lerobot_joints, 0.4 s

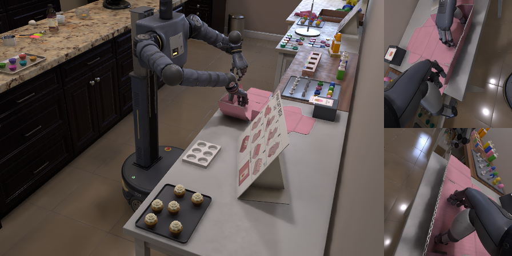R joints 86 33 -103 96 102 -41 -29, 503 -20 16, 0 1 -100, 12 99 2, 84, tips 15 -4 124, 21 96 125, 4 95 125, -13 97 122, -28 97 106. L joints 40 48 -35 134 61 -96 27, 405 170 90, -13 9 -99, -81 57 16, 37, tips 15 -11 115, 16 -81 113, 6 -44 74, -10 -40 66, -22 -39 59. Torso joints 674. Base. Camera 1232 -1685 964, -44 74 -52, 85 52 3
{"right_j1.pos": 85.7, "right_j2.pos": 33.2, "right_j3.pos": -102.6, "right_j4.pos": 96.2, "right_j5.pos": 102.2, "right_j6.pos": -40.5, "right_j7.pos": -28.6, "right_grip.pos": 88, "right_thumb_x.pos": 14.8, "right_thumb_y.pos": -3.9, "right_thumb_z.pos": 124.1, "right_index_x.pos": 21.1, "right_index_y.pos": 96.4, "right_index_z.pos": 125.5, "right_middle_x.pos": 4.3, "right_middle_y.pos": 94.5, "right_middle_z.pos": 124.7, "right_ring_x.pos": -12.5, "right_ring_y.pos": 97.0, "right_ring_z.pos": 121.8, "right_little_x.pos": -28.0, "right_little_y.pos": 97.1, "right_little_z.pos": 106.0, "left_j1.pos": 39.6, "left_j2.pos": 48.0, "left_j3.pos": -34.7, "left_j4.pos": 134.2, "left_j5.pos": 60.5, "left_j6.pos": -95.9, "left_j7.pos": 26.6, "left_grip.pos": 38, "left_thumb_x.pos": 15.3, "left_thumb_y.pos": -10.9, "left_thumb_z.pos": 114.7, "left_index_x.pos": 15.5, "left_index_y.pos": -81.3, "left_index_z.pos": 112.7, "left_middle_x.pos": 6.1, "left_middle_y.pos": -43.7, "left_middle_z.pos": 74.4, "left_ring_x.pos": -10.1, "left_ring_y.pos": -40.2, "left_ring_z.pos": 66.0, "left_little_x.pos": -21.6, "left_little_y.pos": -38.7, "left_little_z.pos": 59.2, "t1.pos": 674.0, "forward.pos": 0.0, "left.pos": 0.0, "turn_left.pos": 0.0}

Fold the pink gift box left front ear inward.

{"right_j1.pos": 84.4, "right_j2.pos": 33.0, "right_j3.pos": -103.1, "right_j4.pos": 95.4, "right_j5.pos": 102.0, "right_j6.pos": -40.2, "right_j7.pos": -29.5, "right_grip.pos": 88, "right_thumb_x.pos": 15.1, "right_thumb_y.pos": -2.7, "right_thumb_z.pos": 124.4, "right_index_x.pos": 20.9, "right_index_y.pos": 97.1, "right_index_z.pos": 125.2, "right_middle_x.pos": 4.1, "right_middle_y.pos": 97.1, "right_middle_z.pos": 124.6, "right_ring_x.pos": -12.6, "right_ring_y.pos": 96.7, "right_ring_z.pos": 121.1, "right_little_x.pos": -28.0, "right_little_y.pos": 97.4, "right_little_z.pos": 106.5, "left_j1.pos": 36.0, "left_j2.pos": 50.9, "left_j3.pos": -33.5, "left_j4.pos": 136.6, "left_j5.pos": 59.3, "left_j6.pos": -94.9, "left_j7.pos": 30.0, "left_grip.pos": 31, "left_thumb_x.pos": 15.3, "left_thumb_y.pos": -16.2, "left_thumb_z.pos": 112.3, "left_index_x.pos": 16.0, "left_index_y.pos": -76.3, "left_index_z.pos": 111.3, "left_middle_x.pos": 6.1, "left_middle_y.pos": -43.7, "left_middle_z.pos": 74.9, "left_ring_x.pos": -10.1, "left_ring_y.pos": -40.2, "left_ring_z.pos": 66.6, "left_little_x.pos": -20.6, "left_little_y.pos": -38.6, "left_little_z.pos": 59.2, "t1.pos": 672.9, "forward.pos": 0.0, "left.pos": 0.0, "turn_left.pos": 0.0}
